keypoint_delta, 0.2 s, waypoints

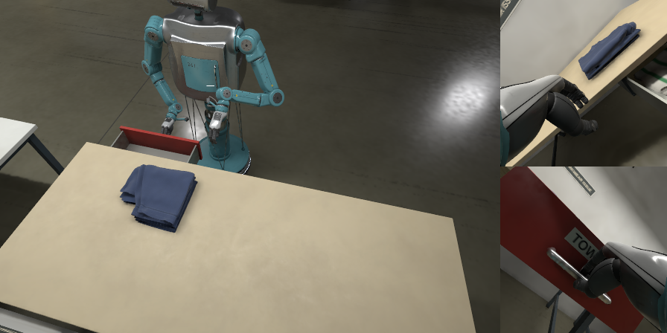R -501 1257 1148, -18 70 -69, -17 -71 -68, 1, tips 15 34 123, 17 50 123, 4 51 123. L -169 1049 973, -5 98 -20, 23 21 95, 40, tips 15 -20 124, 21 -74 125, 4 -74 125. Base. Camera 1951, 0 80 60, 100 -1 0

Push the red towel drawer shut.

R499500496499497497500503503t503530487i502487494m501494497 L500500500t500500500i500500500m500500500 B500500500
